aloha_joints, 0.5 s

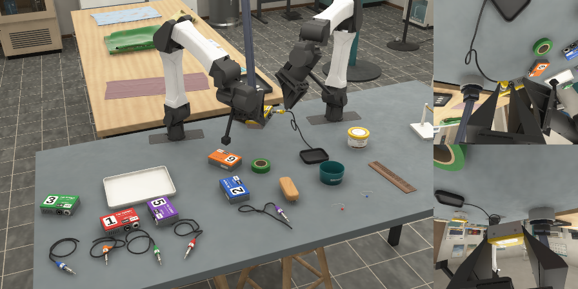R joints 37 -1 117 62 37 -103, 218 -45 106, -46 65 -60, -70 -69 -21, 60. L joints 46 -12 109 69 62 -92, 225 69 157, -19 -49 -85, 65 -71 27, 21. Camera 1529 -363 831, -85 12 -51, 17 99 -4
[0.800, -0.202, 1.894, 1.196, 1.074, -1.610, 0.29, 0.639, -0.017, 2.038, 1.088, 0.643, -1.801, 0.80]

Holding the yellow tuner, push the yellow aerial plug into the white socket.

[0.800, -0.177, 1.949, 1.131, 1.074, -1.623, 0.06, 0.639, -0.017, 2.038, 1.088, 0.643, -1.801, 0.66]
